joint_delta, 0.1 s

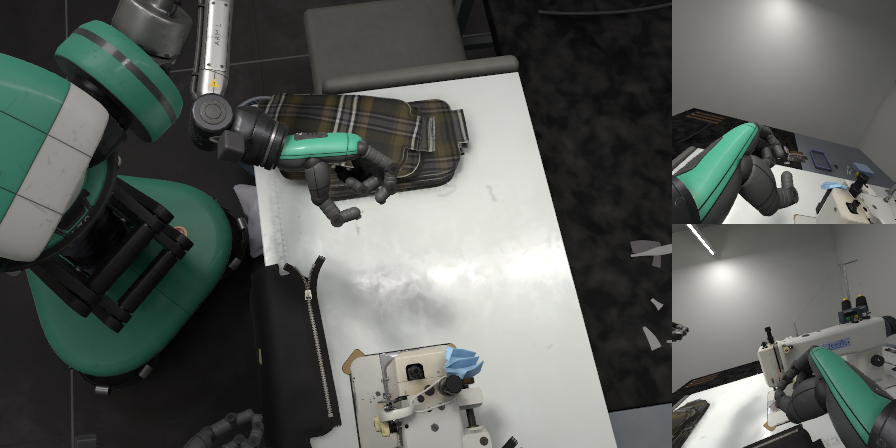R joints 68 51 -29 114 91 -40 38, 594 -62 203, 2 89 -46, 90 18 39, 0, tips 16 40 121, 17 53 122, 6 44 72, -10 40 65, -21 39 58. L joints 18 130 40 130 64 -76 149, 573 223 333, 83 -22 -51, -38 -89 -25, 12, tips 18 -27 106, 18 -64 107, 6 -44 74, -10 -40 65, -21 -39 59. Torso joints 73. Camera 689 -15 1076, -18 25 -95, 80 60 1

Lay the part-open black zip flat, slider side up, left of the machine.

R543463481433557420405512t500488504i498513504m499500501r500501501l500499501 L455540510493527513501493t500499500i500501500m499500500r500500501l501500500
